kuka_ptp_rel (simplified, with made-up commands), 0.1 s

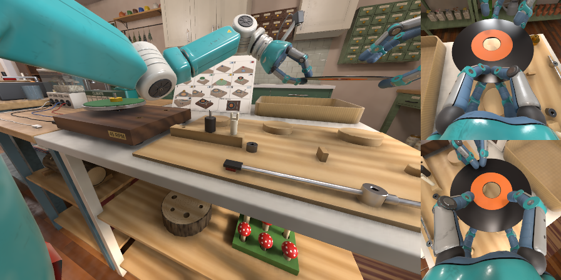R joints 84 33 -53 68 -80 61 -73, 616 1 173, 21 72 -66, 54 -65 -53, 76, tips 0 -45 123, 44 0 123, 0 45 123, -45 0 123. L joints 65 36 -23 67 -82 78 -95, 622 131 159, 15 -83 -54, -63 -50 60, 7, tips 0 9 122, 10 0 123, 0 -12 123, -11 0 123. Torso joints 349. Base. Head 40 23. Camera 152 60 154, 70 59 -40, 65 -76 0

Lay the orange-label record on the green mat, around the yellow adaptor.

R: PTP_REL {A1 0.07, A2 -0.37, A3 -0.01, A4 -0.79, A5 0.13, A6 0.11, A7 -0.46}
R: GRIP(74.9)
L: PTP_REL {A1 0.15, A2 -0.16, A3 -0.03, A4 -0.72, A5 0.06, A6 0.09, A7 -0.45}
L: GRIP(0.0)
SET_base({forward -16.4, left 1.0, turn_left -0.85})
